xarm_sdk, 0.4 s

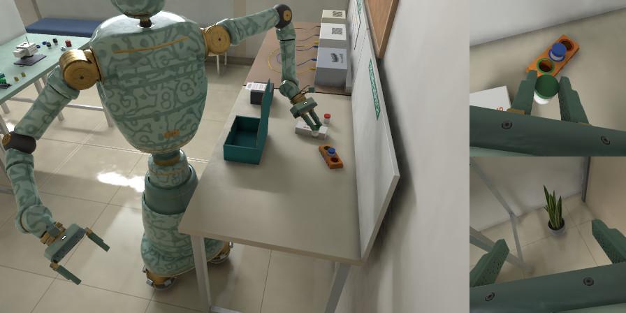R 475 -392 55, 66 50 -56, 60 -80 0, 110. L 293 590 100, 81 15 -57, 18 -98 0, 29. Base. Camera 1186 -287 919, -68 37 -63, 48 88 -2
right.set_servo_cartesian([475.1, -391.6, 55.3, -179.8, -56.1, 36.8])
right.set_gripper_position(850)
left.set_servo_cartesian([293.1, 589.6, 100.1, 179.8, -55.3, 10.8])
left.set_gripper_position(223)
base.move(0.0, 0.0, 0.0)

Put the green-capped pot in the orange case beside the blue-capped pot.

right.set_servo_cartesian([475.0, -391.8, 55.3, -179.8, -56.1, 36.8])
left.set_servo_cartesian([306.4, 591.4, 97.9, 179.8, -55.3, 10.8])
left.set_gripper_position(2)
base.move(0.0, -0.1, 0.0)
